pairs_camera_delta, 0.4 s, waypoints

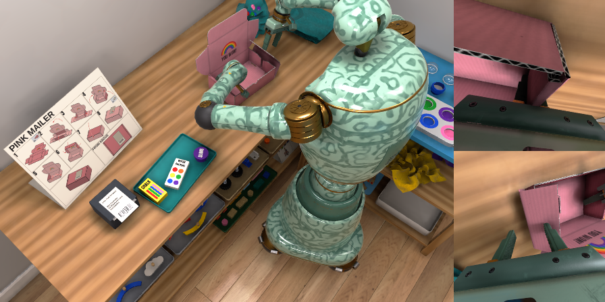R 183 -449 1750, -25 70 67, -68 36 -63, 58. L -32 -245 1732, -30 23 93, -72 58 -38, 9. Base. Camera 1341, 0 -54 -84

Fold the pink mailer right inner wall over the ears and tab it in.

R: position x=-33 y=+41 z=+6 rotation rx=-0.3 ry=-0.4 rz=+0.3 | L: position x=+0 y=+1 z=+2 rotation rx=+0.6 ry=-0.7 rz=+0.2 grip=-2 | base forward=+0 left=+0 turn_left=+0.0
